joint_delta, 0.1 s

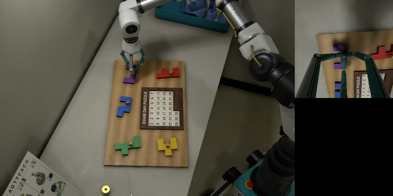R joints 48 111 -61 85 -73 73 47, 331 -683 838, -1 0 -100, -34 94 0, 8, tips 0 -11 198, 9 5 198, -9 5 198. Torso joints 247. Camera 889 252 2166, -32 -48 -82, -82 58 -1

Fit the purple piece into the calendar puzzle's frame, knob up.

R500507521499502522499492t500508497i488493495m511494495
